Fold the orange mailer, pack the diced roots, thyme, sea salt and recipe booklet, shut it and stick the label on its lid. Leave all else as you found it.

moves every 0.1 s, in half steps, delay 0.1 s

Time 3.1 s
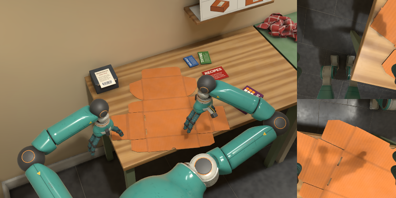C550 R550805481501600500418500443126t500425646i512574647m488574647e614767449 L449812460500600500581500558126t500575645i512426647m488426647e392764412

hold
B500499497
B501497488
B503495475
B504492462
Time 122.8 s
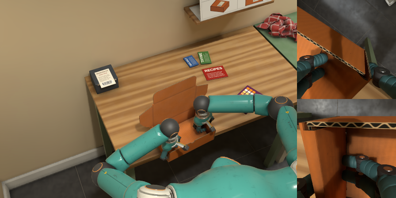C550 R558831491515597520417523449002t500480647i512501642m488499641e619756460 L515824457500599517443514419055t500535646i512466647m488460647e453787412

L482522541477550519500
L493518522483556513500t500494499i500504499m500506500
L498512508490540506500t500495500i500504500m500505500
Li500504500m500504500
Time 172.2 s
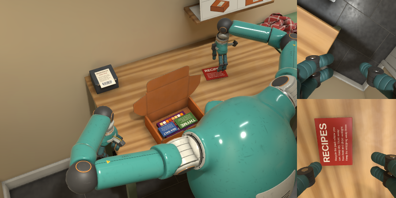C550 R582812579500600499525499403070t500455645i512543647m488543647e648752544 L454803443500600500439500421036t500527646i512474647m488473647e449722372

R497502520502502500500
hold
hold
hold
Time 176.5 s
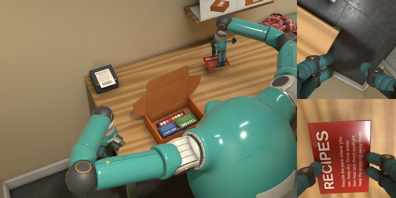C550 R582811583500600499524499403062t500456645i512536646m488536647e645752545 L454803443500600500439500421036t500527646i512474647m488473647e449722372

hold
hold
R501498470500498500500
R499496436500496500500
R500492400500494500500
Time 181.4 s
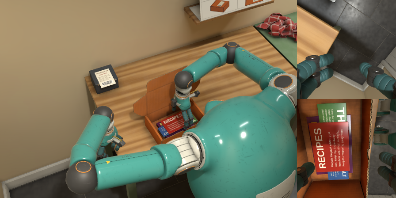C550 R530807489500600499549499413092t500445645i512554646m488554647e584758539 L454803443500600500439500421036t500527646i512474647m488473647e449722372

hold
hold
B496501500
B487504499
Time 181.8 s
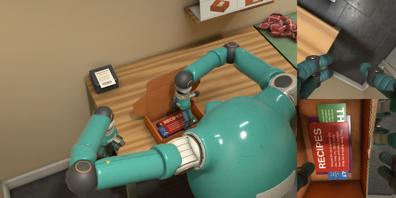C550 R530807489501600499549499413092t500445645i512554646m488554647e584758539 L454803443500600500439500421036t500527646i512474647m488473647e449722372

B474507497
B461510496
B450513495
B444515495
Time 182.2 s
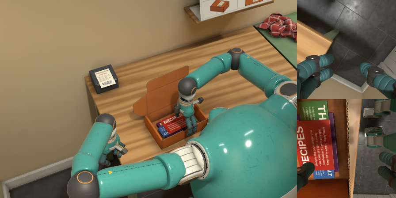C550 R534807477501600499548499412092t500445645i512554646m488554647e588758529 L458803432501600499439500421036t500527646i512474647m488473647e451722363

B441516494
B442516494
B446515495
B454512496
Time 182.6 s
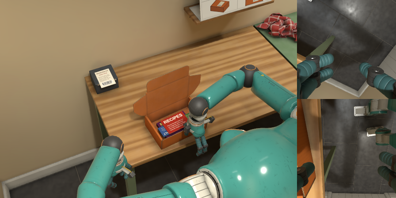C550 R542807452501600499547499412092t500445645i512554646m488554647e597758504 L466803408500600500437500422036t500527646i512474647m488473647e458722340

B464509496
B478506497
hold
hold
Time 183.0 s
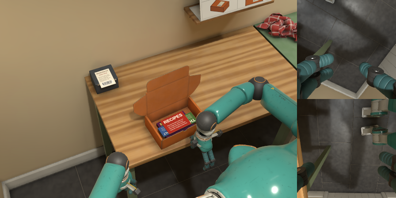C550 R547807439500600500546499411092t500445645i512554646m488554647e602758487 L470802395500600500436500423036t500527646i512474647m488473647e462722326

hold
hold
hold
hold
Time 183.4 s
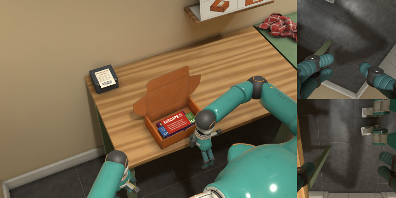C550 R546807440501600499546499411092t500445645i512554646m488554647e602758488 L469803397500600500436500423036t500527646i512474647m488473647e461722326

hold
hold
hold
hold
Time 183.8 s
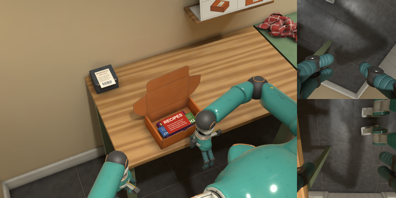C550 R546807440501600499546499411092t500445645i512554646m488554647e602758487 L469803397500600500436500423036t500527646i512474647m488473647e461722326

R505490522498500502500t500508500i500491500m500493499 L505492522502516498500t500497499i500501499m500502499
R510480552498500504500t500512500i500487500m500489499 L510482552504536496500t500494498i500504499m500505498
R516466589496498506500i500487500m500489500 L516468589506558494500t500498500i500501500m500502500
R521454613494498510500t500507500i500488500m500488500 L521458615508576494500t500496499i500503500m500504500
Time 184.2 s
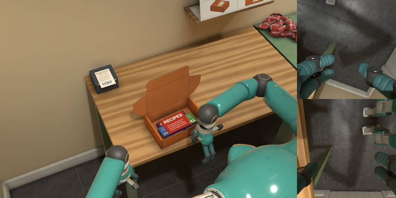C550 R548804447499600498546499411076t500453646i512546646m488547646e607757490 L471800404503600501424503435031t500523645i512476646m488476646e458730328

R523448629492498510500t500504500i500488500m500488500 L526454633512588494500t500502501i500499501m500498501
R525448631492498510500t500504500i500488500m500488500 L526452635514592495500i500500501m500500501
R526446633495498512500t500506500i500488500m500488500 L526452635516592495500e498526642
R526446633495498512500t500511500i500490500m500489500 L528452633518590497500e508492632
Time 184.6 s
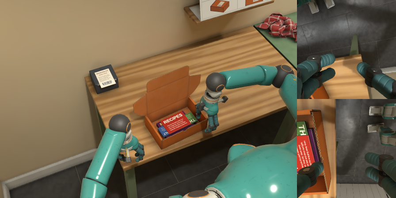C550 R553793474491599493548498412057t500459646i512532646m488534647e627751496 L477790432511599506401511495031t500524645i512476647m488476647e453751355

R525448631494496510500t500512500i500495500m500495500 L528452633520590497500e519484625
R523446631494498510500t500512500i500497500m500495500 L526450635522590499500m500500499
R519450631494498510500t500503499i500497499m500496499 L522454635522586499500
R509458628496498510500t500509497i500490498m500490498 L515462631522578499500
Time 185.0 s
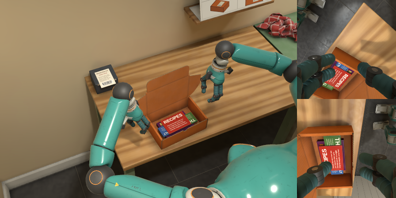C550 R559781503483598488549498413036t500472646i512525646m488525647e639745497 L484780461518598509420509559032t500525645i512476647m488476647e457749384

R485472613498498508500t500503500i500499500m500499500 L499476622518554501500
R462488600t500509498i500496499m500496499 L483490615512532501500e554458588
R453500578t500499501i500504501m500504501 L474500595508514502500e551456572
R454504558502500500500 L471502575506504502500e548468558
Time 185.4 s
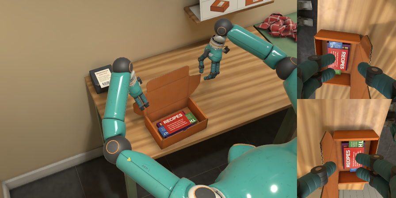C550 R556776526479596485550498414025t500478644i512520645m488521646e630741497 L484775487523597511447503585032t500525645i512476647m488476646e470742407

R467504533 L480504547
R485504513
hold
hold
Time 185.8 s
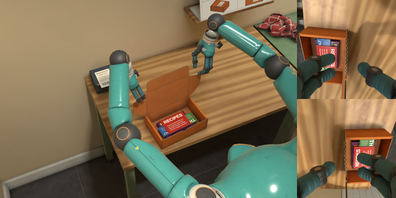C550 R551777533478596485550498414031t500475645i512523646m488524646e618738495 L481776495523597512448502585032t500525645i512476647m488476646e478738416

hold
hold
L498500502
R500500502 L498500502
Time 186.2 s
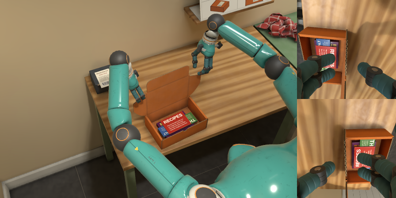C550 R551777533479597486550498414031t500475645i512523646m488524646e619738495 L481776495522597513447501585032t500525645i512476647m488476646e477738416

hold
R498500502
hold
hold
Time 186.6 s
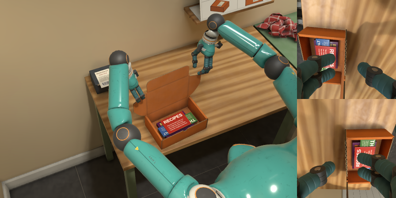C550 R550777533479597486550498414031t500475645i512523646m488524646e618738495 L481776495522597513447501585032t500525645i512476647m488476646e478738416

R494522496t500504500i500496500m500496500 L504520502t500495500i500506499m500504500
R490542494 L508542506
R488552493m500496500 L510554508498500498500t500495500i500506500
R488546495t500504500i500496500m500496500 L510548508t500495500i500505500m500504500
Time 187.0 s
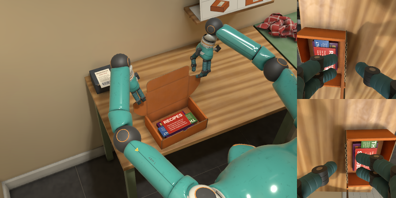C550 R549783532479597486550498414025t500478645i512520646m488521646e618741495 L482782496522597512447501585024t500521645i512480646m488479646e477740416

R492538494i500496500m500496500 L508538504t500495500i500504500m500504500
R494528494t500503500i500496500m500496500 L506528502t500495500i500505500m500504500
R496516496t500503500i500496500m500496500 L504516502t500495500i500505500m500504500
R498508498t500503500i500496500m500496500 L502510502t500495500i500505500m500504500
